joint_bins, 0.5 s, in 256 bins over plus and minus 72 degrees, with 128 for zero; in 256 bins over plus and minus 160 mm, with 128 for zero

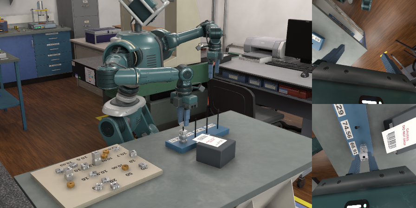R joints 92 73 -93 115 -90 89 -24, 397 -334 121, 0 -1 -100, 91 -41 0, 23. L joints 108 48 -94 118 -75 92 -109, 381 169 209, 0 0 -100, 0 100 0, 110. Torso joints 407. Base. Camera 879 -1665 678, -39 86 -32, 91 41 -1

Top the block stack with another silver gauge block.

124 128 127 128 125 124 128 45 128 128 128 128 128 128 128 255 128 128 128 128
